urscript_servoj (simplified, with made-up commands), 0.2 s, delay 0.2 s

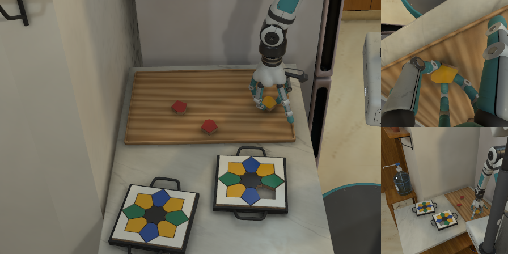R joints 4 27 135 0 18 -25, 420 -24 34, 0 0 -100, 93 36 0, 39, tips 0 -27 147, 106 -34 135, 16 23 147, -16 22 147, -106 -34 136. Torso joints 675. Base. Camera 347 1320 1138, 17 -72 -67, -98 -20 -4
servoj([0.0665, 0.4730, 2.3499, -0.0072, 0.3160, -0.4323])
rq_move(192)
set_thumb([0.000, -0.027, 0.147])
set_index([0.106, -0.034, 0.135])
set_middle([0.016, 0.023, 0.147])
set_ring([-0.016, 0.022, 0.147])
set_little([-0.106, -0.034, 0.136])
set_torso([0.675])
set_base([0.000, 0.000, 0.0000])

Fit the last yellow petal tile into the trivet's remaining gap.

servoj([-0.0903, 0.3678, 2.3752, 0.0050, 0.3962, -0.4187])
rq_move(216)
set_thumb([0.000, -0.021, 0.145])
set_index([0.102, -0.033, 0.138])
set_middle([0.012, 0.018, 0.145])
set_ring([-0.012, 0.018, 0.145])
set_little([-0.102, -0.033, 0.138])
